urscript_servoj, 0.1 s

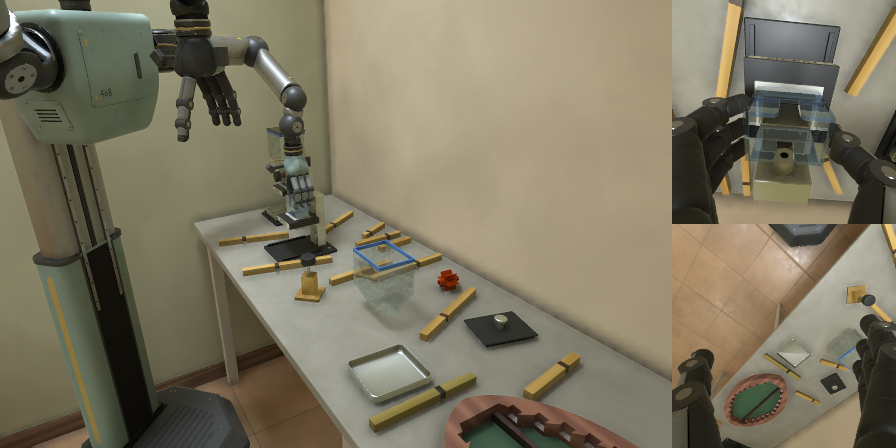R joints 143 33 -124 118 -69 38 79, 453 -173 1302, 0 0 -100, 0 100 0, 126, tips 0 -75 145, 23 74 147, 0 74 147, -23 74 147. L joints 89 72 -119 115 -62 -12 85, 391 387 963, 1 -1 -100, -72 70 -1, 64, tips 0 44 145, 23 -38 146, 0 -38 146, -23 -38 146. Torso joints 907. Base. Camera 926 -919 1441, -28 88 -38, 96 28 -4
servoj([2.5038, 0.5787, -2.1568, 2.0573, -1.2067, 0.6579, 1.3703]) # right
rq_move(0) # right
set_thumb([0.000, -0.075, 0.145]) # right
set_index([0.023, 0.074, 0.147]) # right
set_middle([0.000, 0.074, 0.147]) # right
set_ring([-0.023, 0.074, 0.147]) # right
servoj([1.5568, 1.2651, -2.0740, 2.0090, -1.0808, -0.2166, 1.4910]) # left
rq_move(125) # left
set_thumb([0.000, 0.044, 0.145]) # left
set_index([0.023, -0.038, 0.146]) # left
set_middle([0.000, -0.038, 0.146]) # left
set_ring([-0.023, -0.038, 0.146]) # left
set_torso([0.907])
set_base([0.000, 0.000, 0.0000])

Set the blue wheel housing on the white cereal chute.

servoj([1.5560, 1.2662, -2.0737, 2.0110, -1.0790, -0.2169, 1.4910]) # left
rq_move(155) # left
set_thumb([0.000, 0.034, 0.144]) # left
set_index([0.023, -0.033, 0.146]) # left
set_middle([0.000, -0.033, 0.146]) # left
set_ring([-0.023, -0.034, 0.146]) # left
set_base([0.000, 0.000, -0.0004])
